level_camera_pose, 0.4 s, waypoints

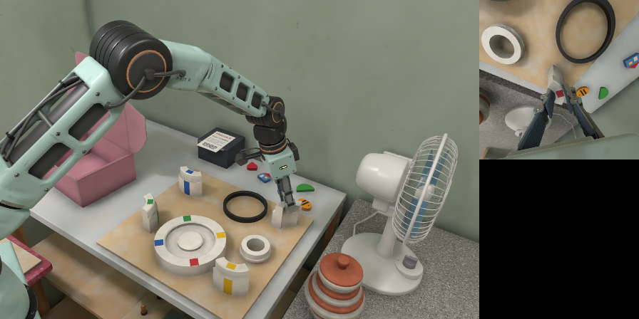R 153 626 783, 29 95 8, -27 0 96, 23. Camera 711, 2 54 84, 100 -5 0
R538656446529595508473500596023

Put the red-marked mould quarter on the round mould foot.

R538654446530595508474501596000
